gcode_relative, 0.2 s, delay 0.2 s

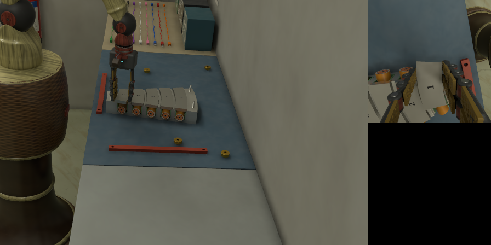R 424 -53 98, 0 0 -100, -99 13 0, 45. Base. Camera 641 -1599 935, 1 86 -51, 99 4 10

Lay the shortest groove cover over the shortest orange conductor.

G91 G1 X0.3 Y0.7 Z-5.5 A-0.2 B0.1 C0.5 S34.0
